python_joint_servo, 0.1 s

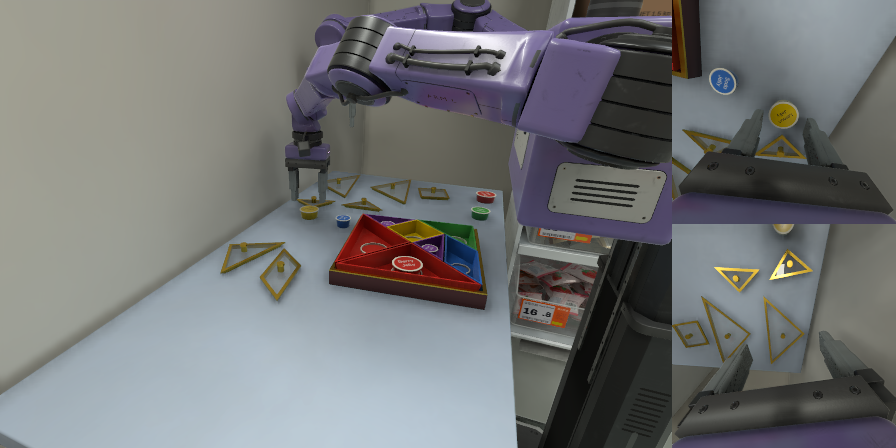R joints 128 42 48 82 90 97 -107, 570 -291 201, 0 0 -100, 96 27 0, 94. L joints 99 -14 59 48 -34 -86 -1, 553 -95 56, 0 0 -100, 99 16 0, 57. Torso joints 726. Base. Camera 192 675 355, 32 -86 -40, -93 -36 1
right.servo_j([2.239, 0.729, 0.834, 1.440, 1.571, 1.690, -1.868])
right.gripper.move(0.094)
left.servo_j([1.734, -0.239, 1.023, 0.840, -0.601, -1.502, -0.020])
left.gripper.move(0.057)
torso.move(0.726)
base.move(0.000, 0.000, 0.000)

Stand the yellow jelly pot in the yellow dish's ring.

left.servo_j([1.733, -0.239, 1.018, 0.845, -0.609, -1.490, -0.019])
